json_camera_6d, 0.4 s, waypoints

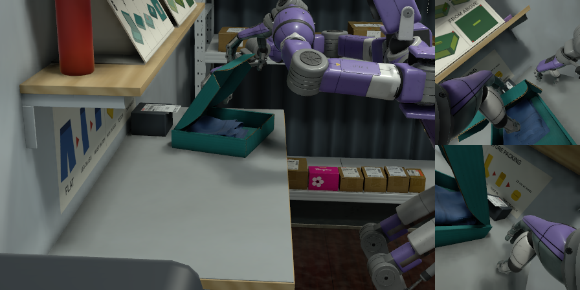R -2 -157 2260, -24 94 25, -92 -15 -35, 51, tips 15 14 124, 21 80 126, 4 80 126, -13 80 122. L 86 -250 2017, -18 90 39, 92 29 -26, 72, tips 15 -3 125, 21 -91 125, 4 -91 125, -13 -90 122. Base. Camera 655, 1 -94 -33
{"right": {"position": [-0.002, -0.157, 2.260], "rotation": [0.294, 0.317, -0.902, -0.924, -0.146, -0.353], "gripper": 0.051, "thumb": [0.015, 0.014, 0.124], "index": [0.021, 0.080, 0.126], "middle": [0.004, 0.080, 0.126], "ring": [-0.013, 0.080, 0.122]}, "left": {"position": [0.086, -0.250, 2.017], "rotation": [0.349, -0.309, 0.885, 0.920, 0.294, -0.260], "gripper": 0.072, "thumb": [0.015, -0.003, 0.125], "index": [0.021, -0.091, 0.125], "middle": [0.004, -0.091, 0.125], "ring": [-0.013, -0.090, 0.122]}, "base": [0.000, 0.000, 0.000]}

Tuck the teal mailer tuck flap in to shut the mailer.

{"right": {"position": [-0.002, -0.157, 2.260], "rotation": [0.294, 0.318, -0.901, -0.924, -0.146, -0.353], "gripper": 0.052, "thumb": [0.015, 0.014, 0.124], "index": [0.021, 0.080, 0.126], "middle": [0.004, 0.079, 0.125], "ring": [-0.013, 0.080, 0.122]}, "left": {"position": [0.105, -0.232, 2.016], "rotation": [0.349, -0.308, 0.885, 0.920, 0.290, -0.262], "gripper": 0.072, "thumb": [0.015, -0.003, 0.125], "index": [0.021, -0.090, 0.125], "middle": [0.004, -0.090, 0.125], "ring": [-0.013, -0.090, 0.122]}, "base": [0.000, 0.000, 0.000]}
